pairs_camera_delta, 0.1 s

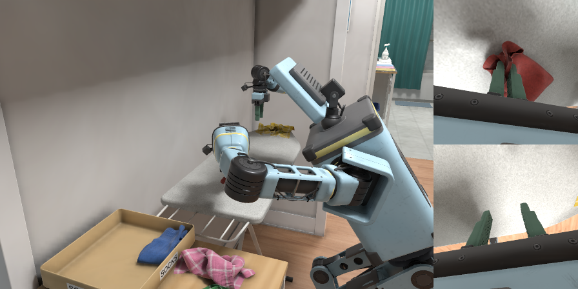R 204 -135 1693, 1 95 32, 38 -30 87, 49. L 53 126 1303, 4 80 60, 31 -58 75, 7. Base. Camera 1466, -1 -95 -33

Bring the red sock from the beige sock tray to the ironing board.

R: position x=+0 y=+0 z=+0 | L: position x=-1 y=+5 z=-3 rotation rx=+0.5 ry=+0.2 rz=-0.7 grip=-7 | base forward=+0 left=+0 turn_left=+0.0
